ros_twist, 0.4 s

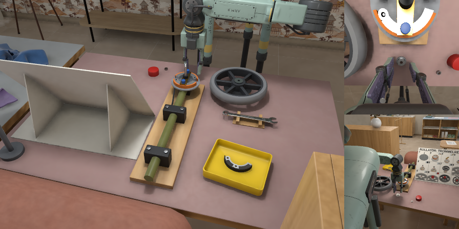R 455 -258 853, 0 0 -100, -32 -95 0, 38. Base. Camera 1403 -389 1459, -75 4 -66, 7 100 -3

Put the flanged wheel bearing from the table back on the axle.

twist: {linear: {x: -0.001, y: 0.001, z: -0.016}, angular: {x: 0.00, y: 0.00, z: 0.00}}
gripper: {position: 0.038}
cmd_vel: {linear: {x: 0.000, y: 0.000}, angular: {z: 0.000}}
